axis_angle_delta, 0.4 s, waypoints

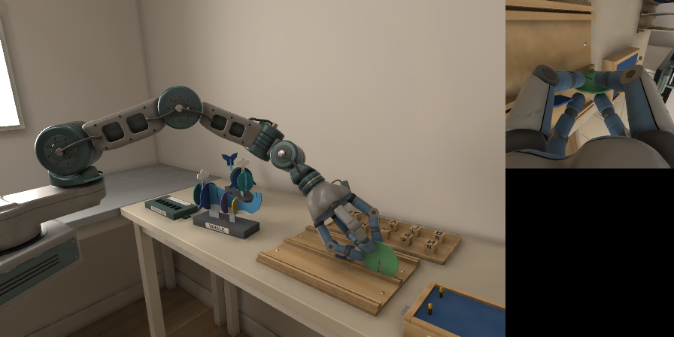R 325 -690 57, -32 -70 -64, -84 -11 54, 26, tips 0 -22 157, 22 0 157, 0 23 157, -23 0 157. Base. Camera -316 -695 383, 91 35 -24, 35 -94 -6

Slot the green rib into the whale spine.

position: -0.1 -0.1 -0.2; gripper: 1.7; thumb: 0.0 0.5 0.0; index: -0.5 0.0 0.0; middle: 0.0 -0.5 0.0; ring: 0.4 0.0 0.0
base: 0.0 0.0 0.0
